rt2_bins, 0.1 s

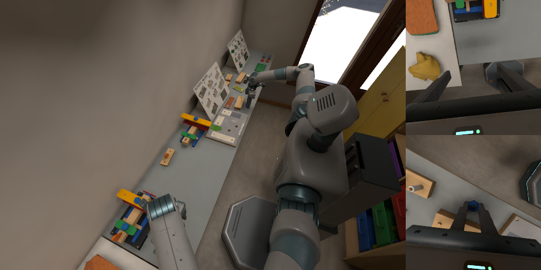R 368 -752 16, 0 0 -100, -30 96 0, 29. L 430 392 298, 0 0 -100, 0 -100 0, 128. Base. Camera 273 511 1052, 24 -60 -76, -93 -36 0

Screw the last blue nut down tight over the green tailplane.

0 128 128 133 128 128 128 254 128 128 128 128 128 128 0 128 128 128
